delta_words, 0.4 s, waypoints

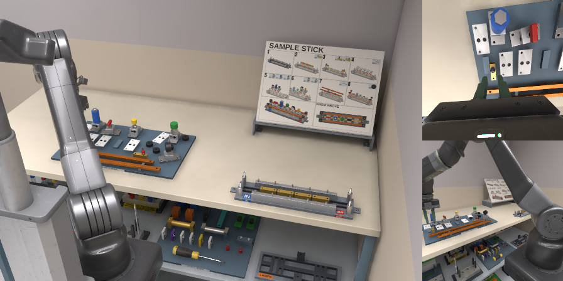R -504 853 1432, 0 100 0, 96 0 -28, 22. Base. Camera 933, -1 54 84, 100 1 0

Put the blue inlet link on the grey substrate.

R right 2 down 46
